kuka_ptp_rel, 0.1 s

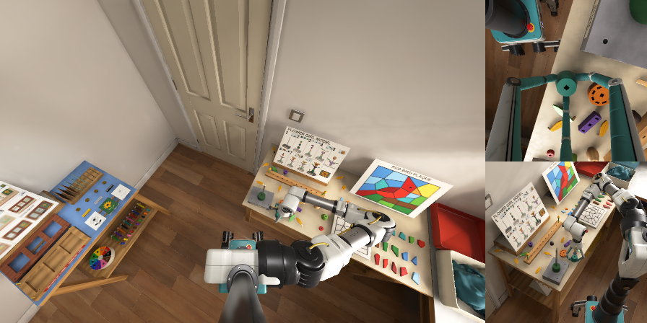R joints 55 70 -91 127 -121 71 -83, 278 -248 18, 0 0 -100, 82 -57 0, 42, tips 0 -27 199, 25 14 199, -23 13 199. Torso joints 418. Base. Camera 50 -9 1156, 49 1 -87, 2 -100 -1

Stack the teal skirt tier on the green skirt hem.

PTP_REL {A1 1.13, A2 0.75, A3 0.82, A4 1.25, A5 1.51, A6 1.34, A7 -0.69}
GRIP(27.4)
